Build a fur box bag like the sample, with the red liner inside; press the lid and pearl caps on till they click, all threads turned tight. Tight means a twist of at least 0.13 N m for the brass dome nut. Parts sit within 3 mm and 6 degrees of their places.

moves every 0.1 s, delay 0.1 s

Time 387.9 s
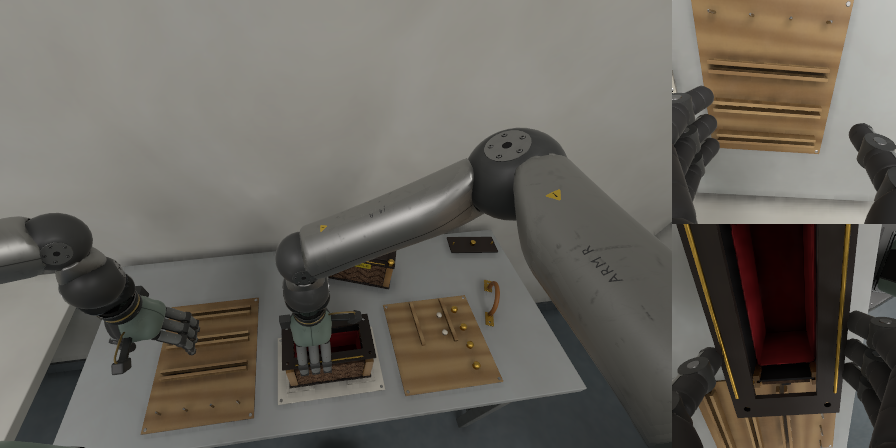C548 R482666312500600500513500401095t500441645i523554646m500554647r477554647e544552315 L407654309500600500401500487105t500562645i523439646m500439646r477439647e355551268

R501505500
R501507500
R501507499
R502506498
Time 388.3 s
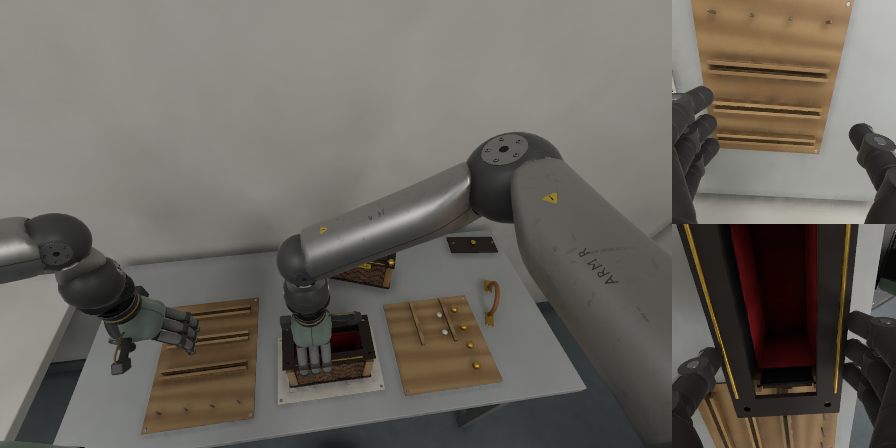C548 R482668313500600500512500401095t500441645i523554646m500554647r477554647e544553315 L407654309500600500401500487105t500562645i523439646m500439646r477439647e355551268

R502505498
R501504499
R501503499
R501502499
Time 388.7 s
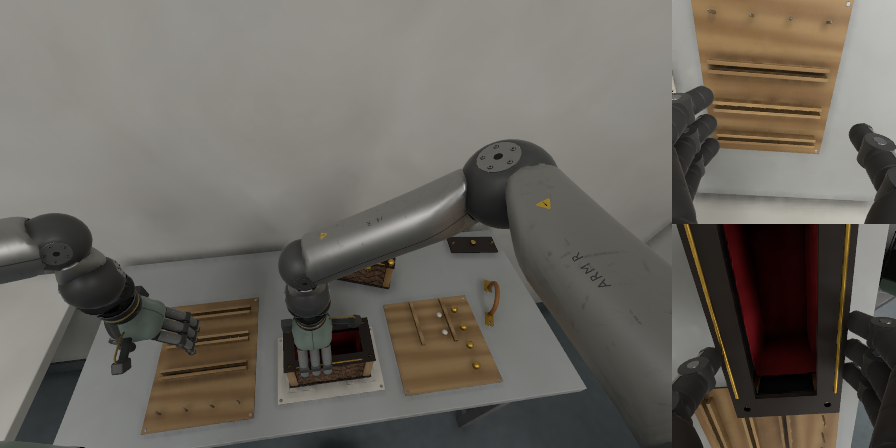C548 R482671312500600500512500401095t500441645i523554646m500554647r477554647e544555315 L407654309500600500401500487105t500562645i523439646m500439646r477439647e355551268

R501501499
R501500499
hold
hold
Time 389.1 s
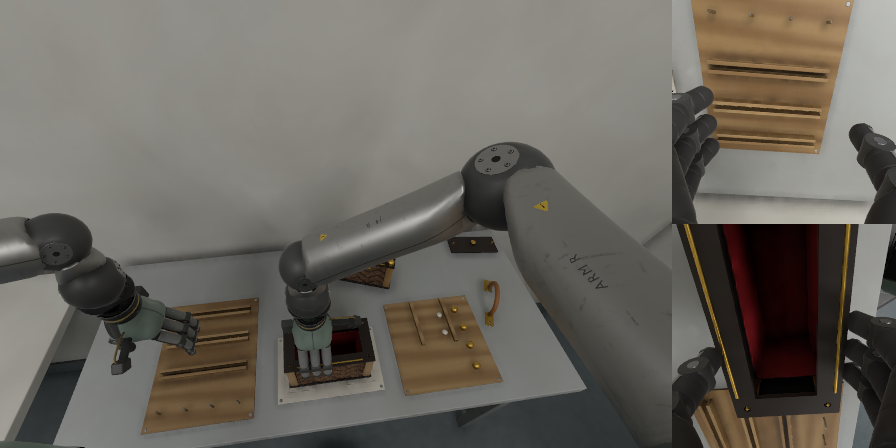C548 R483672312500600500512500401095t500441645i523554646m500554647r477554647e544556315 L407654309500600500401500487105t500562645i523439646m500439646r477439647e355551268

R501503498499500500500
R500506498
R500505499
hold
hold
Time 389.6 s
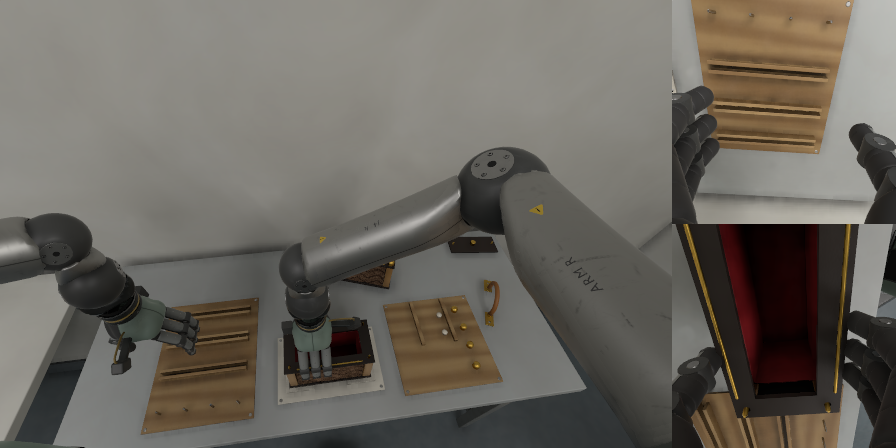C548 R482674312500600499512499401095t500441645i523554646m500554647r477554647e543557315 L407654309500600500401500487105t500562645i523439646m500439646r477439647e355551268

hold
R501500499t500510501i500495501m500494501r500494501
Rt500503500i500498500m500498500r500498500
Rt500499500i500501500m500501500r500501500
hold
Ri500501500m500501500r500501500
Rt500499500i500501500m500501500r500501500
Rt500497500i500503500m500503500r500503500
Rt500494500i500507500m500507500r500507500
Rt500496500i500507500
Rt500499500
